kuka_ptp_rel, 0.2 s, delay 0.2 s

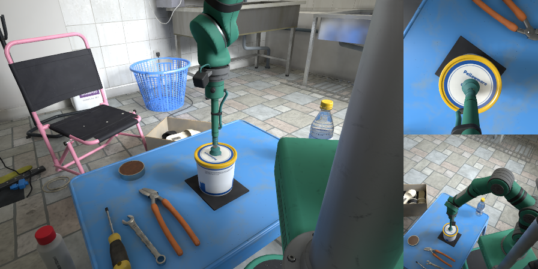R joints -47 12 41 98 -9 33 39, 361 326 515, 0 0 -100, 0 100 0, 40. Torso joints 306. Camera -199 245 889, 86 18 -49, 18 -98 -4

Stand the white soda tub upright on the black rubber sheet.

PTP_REL {A1 -0.36, A2 -0.88, A3 -0.89, A4 0.28, A5 -0.46, A6 1.75, A7 -0.13}
